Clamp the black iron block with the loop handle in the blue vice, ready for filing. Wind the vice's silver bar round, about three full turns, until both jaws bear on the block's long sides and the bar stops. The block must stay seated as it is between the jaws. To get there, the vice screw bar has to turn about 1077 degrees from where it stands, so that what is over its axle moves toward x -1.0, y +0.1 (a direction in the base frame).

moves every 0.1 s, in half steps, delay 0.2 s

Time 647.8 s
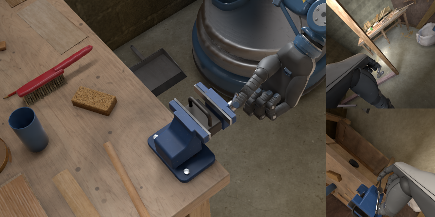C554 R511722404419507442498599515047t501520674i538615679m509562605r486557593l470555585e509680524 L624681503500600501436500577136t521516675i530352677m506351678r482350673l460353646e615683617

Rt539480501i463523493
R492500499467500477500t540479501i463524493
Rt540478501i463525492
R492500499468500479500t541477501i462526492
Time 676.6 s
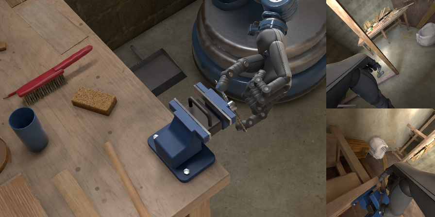C554 R510723406420505440555548431044t490525670i530619679m509562605r486557593l470555585e491681555 L624681503500600500436500577136t521516675i530352677m506351678r482350673l460353646e615683617

R490490499475490493500
R490490499475490491500i468535487
Rt533474503
R490490499475490493500t533475503
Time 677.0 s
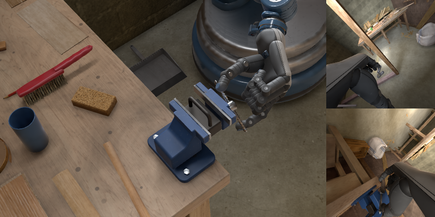C554 R510724406420506440556546431044t490525670i530619679m509562605r486557593l470555585e491681556 L624681503500600500436500577136t521516675i530352677m506351678r482350673l460353646e615683617

Rt533474503
R490490499
hold
Ri469534488
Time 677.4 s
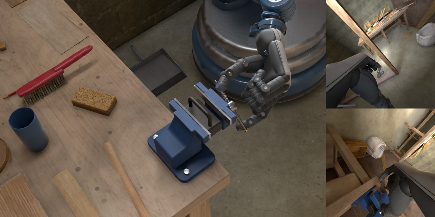C554 R510724406420506440556544430044t489525670i530619679m509562605r486557593l470555585e492681556 L624681503500600500436500577136t521516675i530352677m506351678r482350673l460353646e615683617

hold
hold
R490488499477490492500
hold
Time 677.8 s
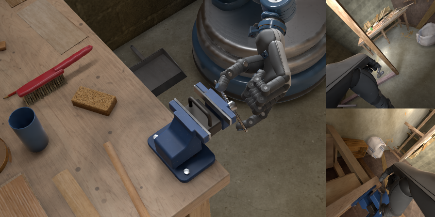C554 R510724406420506440556544430045t489524670i529619679m509562605r486557593l470555585e492681557 L624681503500600500436500577136t521516675i530352677m506351678r482350673l460353646e615683617

R490488499477490492500t532475503e475494513
R490488499477490492500e469492507
R492488497477490490500t533475503e475492511
R492488497477490490500t533474503e484494516
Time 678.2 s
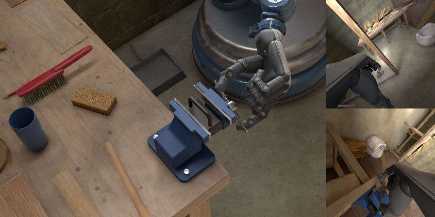C554 R510724406420505440556543430045t489524670i528619679m509562605r486557593l470555585e491681556 L624681503500600500436500577136t521516675i530352677m506351678r482350673l460353646e615683617

R490486499477490490500
Ri470533488
R490488497475490493500
hold
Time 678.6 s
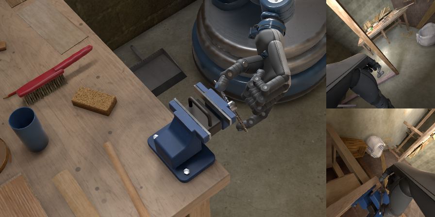C554 R510724406420506440557542429045t489524670i528619679m509562605r486557593l470555585e490680556 L624681503500600500436500577136t521516675i530352677m506351678r482350673l460353646e615683617

R490486499477490492500
R490486499477490494500i470533488
R490486499475488495500
hold
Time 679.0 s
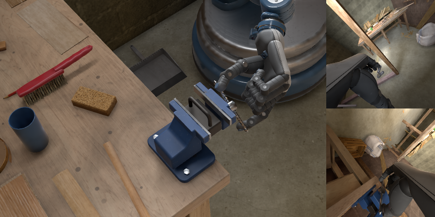C554 R510724406420506440557540428045t489524670i528619679m509562605r486557593l470555585e490681556 L624681503500600500436500577136t521516675i530352677m506351678r482350673l460353646e615683617

hold
R488486499477488496500
R488486499475488497500
hold
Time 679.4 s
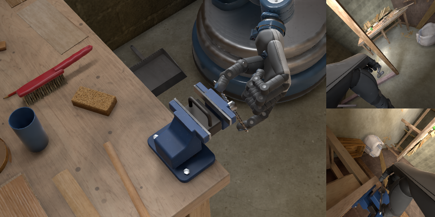C554 R511724406420507440557538427045t489524670i528618679m509562605r486557593l470555585e490681556 L624681503500600500436500577136t521516675i530352677m506351678r482350673l460353646e615683617

R488484499477488496500
R488484499477488496500
R488484499475488497500
hold
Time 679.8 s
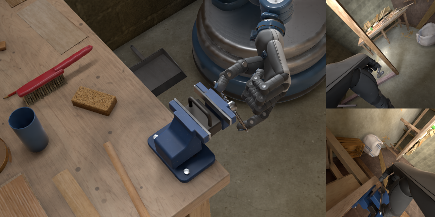C554 R511724406420507440558536427045t489524670i528619679m509562605r486557593l470555585e490681557 L624681503500600500436500577136t521516675i530352677m506351678r482350673l460353646e615683617

R488486499477488496500t533474503
hold
R488486499478488498500i470534488
R488486499476488499500
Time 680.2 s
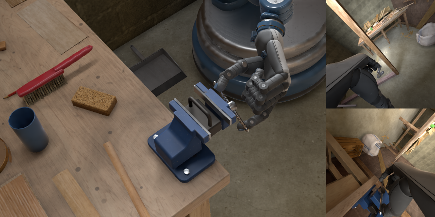C554 R511724406420507440558534426045t488524670i529618679m509562605r486557593l470555585e491681557 L624681503500600501436500577136t521516675i530352677m506351678r482350673l460353646e615683617

hold
R488486499478488498500
hold
R488486499478488498500
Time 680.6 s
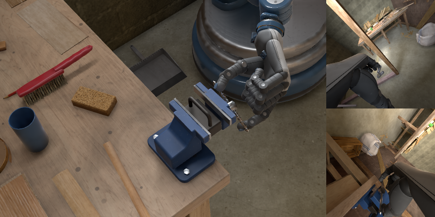C554 R511724406420507440559532426044t488524670i529618679m509562605r486557593l470555585e491681557 L624681503500600500436500577136t521516675i530352677m506351678r482350673l460353646e615683617

hold
R488486499478488500500
R488486499478488500500
R488486499478488500500
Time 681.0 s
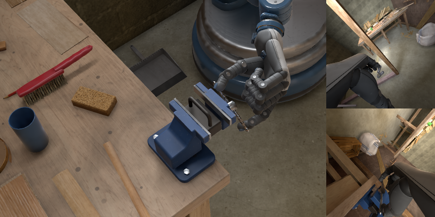C554 R511724406420507440559530425044t488524670i529618679m509562605r486557593l470555585e491681558 L624681503500600500436500577136t521516675i530352677m506351678r482350673l460353646e615683617

R488486499478488500500
Ri469535488
R488486499478488500500
hold
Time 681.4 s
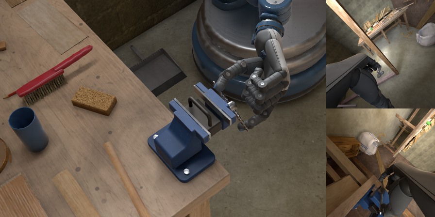C554 R511724406420507440559528424044t488524670i530618679m509562605r486557593l470555585e492681558 L624681503500600500436500577136t521516675i530352677m506351678r482350673l460353646e615683617

hold
R488486499480488502500
R488486499478488502500
R488486499478488502500
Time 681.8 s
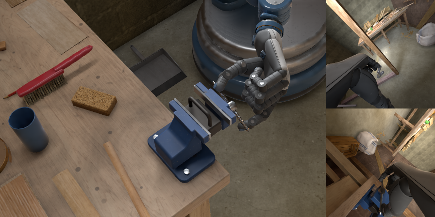C554 R511724406420507440560526424044t488525670i530618679m509562605r486557593l470555585e492681558 L624681503500600500436500577136t521516675i530352677m506351678r482350673l460353646e615683617

hold
R488486499480490502500
R486486500478488502500
R486486501478488502500
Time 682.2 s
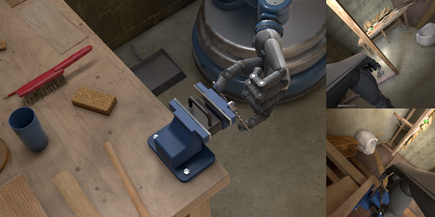C554 R511724406420507440560524424044t488525670i530618679m509562605r486557593l470555585e492681559 L624681503500600500436500577136t521516675i530352677m506351678r482350673l460353646e615683617

hold
R488486499480488502500
hold
R488486499478488504500
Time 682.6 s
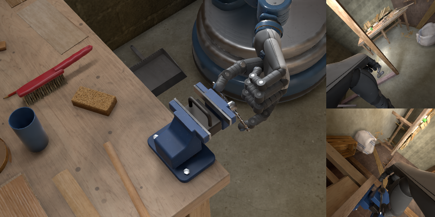C554 R511724406420507440560522423044t488525670i530619679m509562605r486557593l470555585e492681559 L624681503500600501436500577136t521516675i530352677m506351678r482350673l460353646e615683617

hold
hold
R486486501480490504500
hold
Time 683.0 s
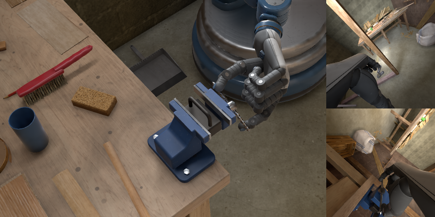C554 R511724406421508440560520423044t488525670i530618679m509562605r486557593l470555585e492681559 L624681503500600500436500577136t521516675i530352677m506351678r482350673l460353646e615683617

R486488501478488504500
hold
hold
R488486499481488506500t533474503
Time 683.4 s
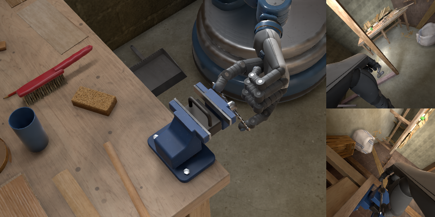C554 R511724406421508440561518423044t488525670i530619679m509562605r486557593l470555585e492681559 L624681503500600500436500577136t521516675i530352677m506351678r482350673l460353646e615683617

R488486499479488506500
hold
R486486501481490506500
R486486501481490506500
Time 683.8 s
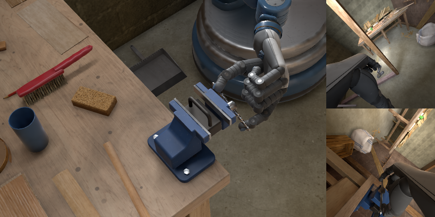C554 R511724406421508440561516422044t488525670i530618679m509562605r486557593l470555585e493681559 L624681503500600500436500577136t521516675i530352677m506351678r482350673l460353646e615683617

R486486501479490506500
hold
R488486501479490506500
hold
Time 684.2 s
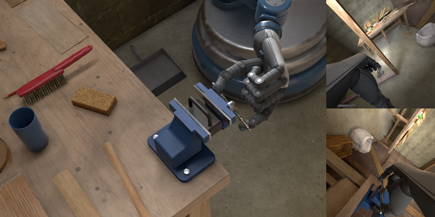C554 R511724406421508440561515422044t488525670i530619679m509562605r486557593l470555585e493681560 L624681503500600501436500577136t521516675i530352677m506351678r482350673l460353646e615683617

hold
R486486501479490506500
hold
Rt533473503
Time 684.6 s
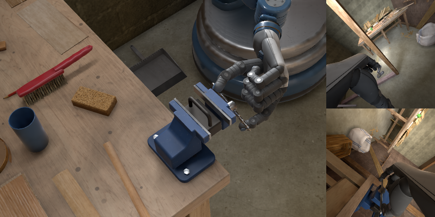C554 R511724406421508440561513422044t488525670i530619679m509562605r486557593l470555585e493682560 L624681503500600500436500577136t521516675i530352677m506351678r482350673l460353646e615683617

R486486501479490508500
hold
hold
R486486501481490508500
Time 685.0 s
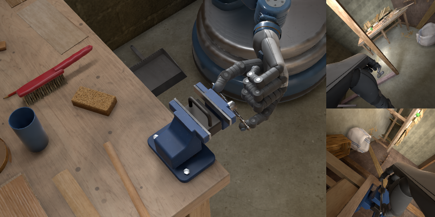C554 R511724406421508440561511422043t487526670i530619679m509562605r486557593l470555585e493681560 L624681503500600500436500577136t521516675i530352677m506351678r482350673l460353646e615683617

hold
hold
R488486499479490508500
hold
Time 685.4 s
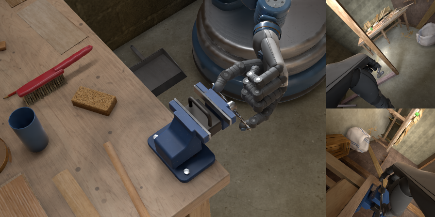C554 R511725406421508440561510421044t488525670i530619679m509562605r486557593l470555585e493681560 L624681503500600500436500577136t521516675i530352677m506351678r482350673l460353646e615683617

hold
hold
R488486499480490504500
hold
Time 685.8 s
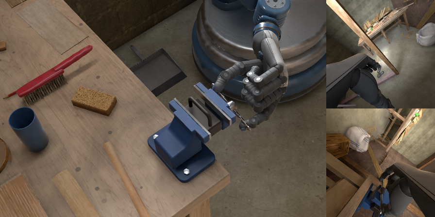C554 R511725406421507439561510422044t488525670i529619679m509562605r486557593l470555585e492681560 L624681503500600500436500577136t521516675i530352677m506351678r482350673l460353646e615683617

R488486499480492504500t533473503
hold
R486486500479490506500
hold
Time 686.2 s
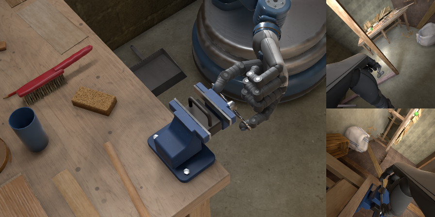C554 R511725405421508439561508421044t488525670i529619679m509562605r486557593l470555585e493681559 L624681503500600500436500577136t521516675i530352677m506351678r482350673l460353646e615683617

hold
hold
R488486499481490506500i469534488
hold
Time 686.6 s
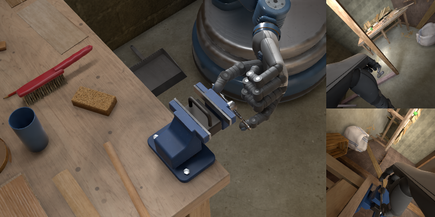C554 R511725405421507439561507421044t488525670i529619679m509562605r486557593l470555585e492681559 L624681503500600500436500577136t521516675i530352677m506351678r482350673l460353646e615683617

R488486499480492504500
hold
R488486499478492504500
hold
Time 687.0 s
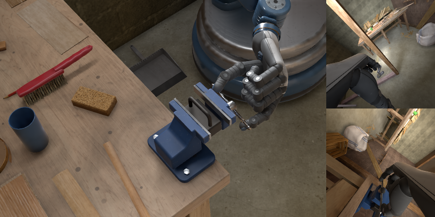C554 R511725405421507439561506421044t488525670i529619679m509562605r486557593l470555585e492681559 L624681503500600500436500577136t521516675i530352677m506351678r482350673l460353646e615683617

hold
R488486499480492502500
R488486499478492502500
hold
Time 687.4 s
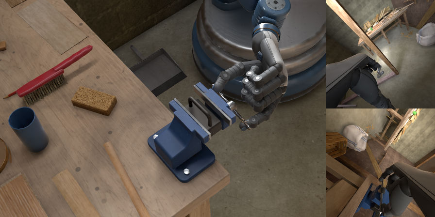C554 R511725405421506439562506421044t488525670i529619679m509562605r486557593l470555585e492681559 L624681503500600500436500577136t521516675i530352677m506351678r482350673l460353646e615683617

R488486499478492504500
hold
R486486500479492506500
R486486500479492506500
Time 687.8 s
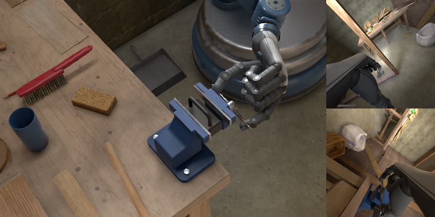C554 R511725405421507439562503421044t488525670i529619679m509562605r486557593l470555585e492681559 L624681503500600500436500577136t521516675i530352677m506351678r482350673l460353646e615683617

R486486500479492506500
R486486500479492506500
R486486500479492506500i470533488
R486486500477492507500
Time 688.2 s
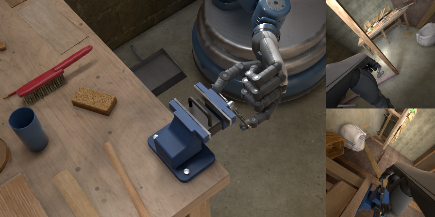C554 R511725405421507439561501421044t488525670i529619679m509562605r486557593l470555585e492681559 L624681503500600500436500577136t521516675i530352677m506351678r482350673l460353646e615683617

hold
R486486501478492504500
R486486501478492504500
R486486501478492504500
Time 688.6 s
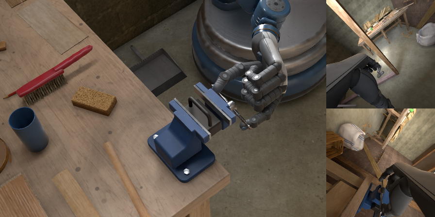C554 R511725405421507439562500421044t488525670i529619679m509562605r486557593l470555585e492681559 L624681503500600500436500577136t521516675i530352677m506351678r482350673l460353646e615683617

hold
R486486501477492507500
R486486501477492507500i469534488
hold
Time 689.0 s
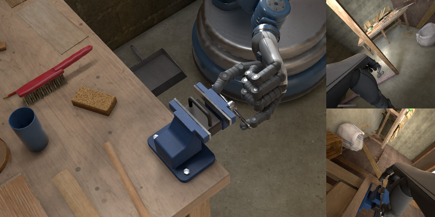C554 R511725405421508439561498421044t488525670i529619679m509562605r486557593l470555585e492681559 L624681503500600500436500577136t521516675i530352677m506351678r482350673l460353646e615683617

hold
R486486501477492507500
R486486501476492505500
hold
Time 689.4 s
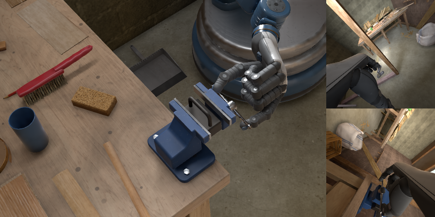C554 R511725405421507439561497421044t488525670i529619679m509562605r486557593l470555585e491681559 L624681503500600500436500577136t521516675i530352677m506351678r482350673l460353646e615683617

R488486501476492505500
R486486501476492505500
hold
R486486501478494504500
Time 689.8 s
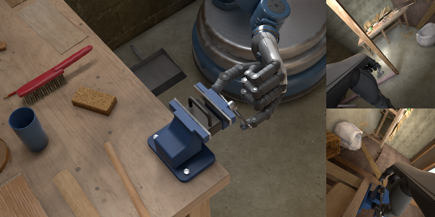C554 R511725405422506438562495421044t488525670i529619679m509562605r486557593l470555585e491681558 L624681503500600500436500577136t521516675i530352677m506351678r482350673l460353646e615683617

R486486501476492505500
hold
R488486499476494505500
R486486501476494505500
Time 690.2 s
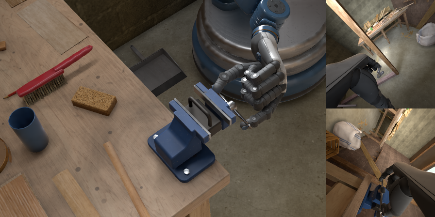C554 R511725405422506438561493421044t488525670i529619679m509562605r486557593l470555585e491681558 L624681503500600500436500577136t521516675i530352677m506351678r482350673l460353646e615683617

hold
R488486499476494503500
hold
R488486501476494501500
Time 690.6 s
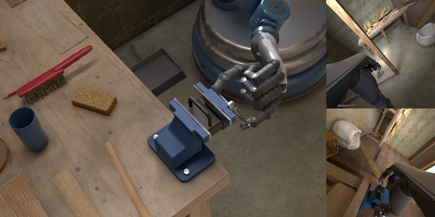C554 R511725405422506438561493421044t489525670i529620679m509562605r486557593l470555585e491681558 L624681503500600501436500577136t521516675i530352677m506351678r482350673l460353646e615683617

hold
R488486501476494501500
hold
R488486501476494501500
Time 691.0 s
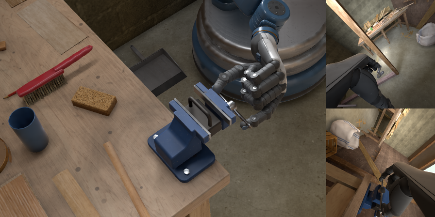C554 R511725405422505438561491422044t489525670i529619679m509562605r486557593l470555585e490681557 L624681503500600501436500577136t521516675i530352677m506351678r482350673l460353646e615683617

hold
R488486501476494501500
hold
R488488501476494503500
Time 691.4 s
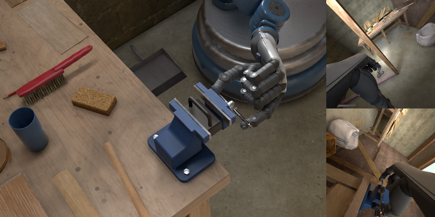C554 R511725405422506438561490422044t488526670i529619679m509562605r486557593l470555585e490681557 L624681503500600500436500577136t521516675i530352677m506351678r482350673l460353646e615683617

R486488501474494503500
hold
R488486501476494501500
hold
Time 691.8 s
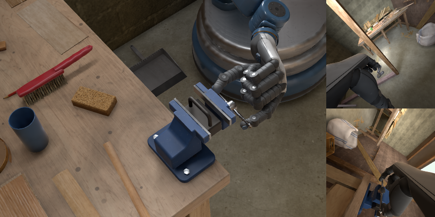C554 R511725405422505438561488422044t488526670i530619679m509562605r486557593l470555585e490681557 L624681503500600500436500577136t521516675i530352677m506351678r482350673l460353646e615683617

R488486501476494501500
R488488501476494501500
R488488501476494501500
R488486501476494501500
hold
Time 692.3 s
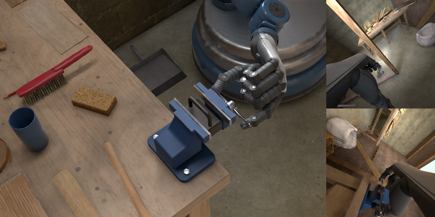C554 R511725405422505438561487422044t489525670i529619679m509562605r486557593l470555585e490681556 L624681503500600501436500577136t521516675i530352677m506351678r482350673l460353646e615683617

hold
R488488501476494501500
Rt533473503
hold
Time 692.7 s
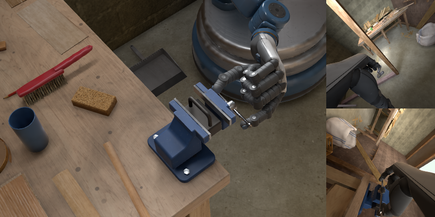C554 R511725405422505438561486422044t489525670i529620679m509562605r486557593l470555585e490681556 L624681503500600501436500577136t521516675i530352677m506351678r482350673l460353646e615683617

R488488501476494499500
hold
hold
hold
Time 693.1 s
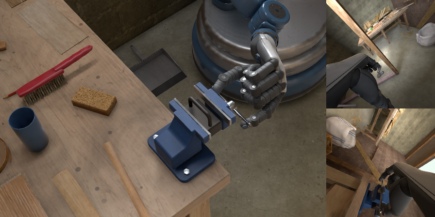C554 R511725405422504438561485422044t489525670i529620679m509562605r486557593l470555585e490681556 L624681503500600500436500577136t521516675i530352677m506351678r482350673l460353646e615683617

R488488499476494499500
hold
hold
R488488499476494499500
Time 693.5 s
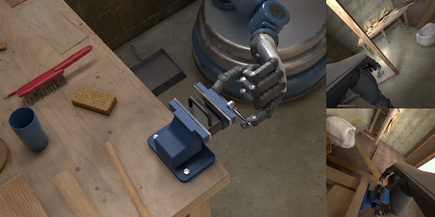C554 R511725405422504438561484422044t490525670i529620679m509562605r486557593l470555585e490681556 L624681503500600500436500577136t521516675i530352677m506351678r482350673l460353646e615683617

hold
hold
R488488499475494497500
hold
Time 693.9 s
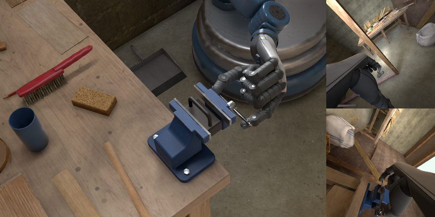C554 R511725405422503438561483423044t490525670i529620679m509562605r486557593l470555585e489680555 L624681503500600500436500577136t521516675i530352677m506351678r482350673l460353646e615683617

hold
Ri469534488
R488488499476494499500
hold
